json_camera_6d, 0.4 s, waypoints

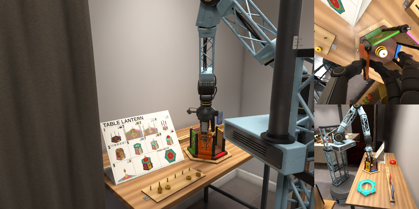R 269 172 1223, 6 95 31, 34 -31 89, 0, tips 0 -12 175, 30 95 177, 0 11 177, -30 95 176. Base. Camera 1377, -2 -98 -21
{"arm": {"position": [0.269, 0.172, 1.223], "rotation": [-0.940, -0.053, 0.336, 0.336, -0.307, 0.890], "gripper": 0.000, "thumb": [0.000, -0.012, 0.175], "index": [0.030, 0.095, 0.177], "middle": [0.000, 0.011, 0.177], "ring": [-0.030, 0.095, 0.176]}, "base": [0.000, 0.000, 0.000]}

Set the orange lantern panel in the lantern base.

{"arm": {"position": [0.268, 0.175, 1.225], "rotation": [-0.940, -0.053, 0.336, 0.336, -0.307, 0.890], "gripper": 0.000, "thumb": [0.000, -0.003, 0.171], "index": [0.030, 0.095, 0.177], "middle": [0.000, -0.003, 0.171], "ring": [-0.030, 0.095, 0.176]}, "base": [0.000, 0.000, 0.000]}
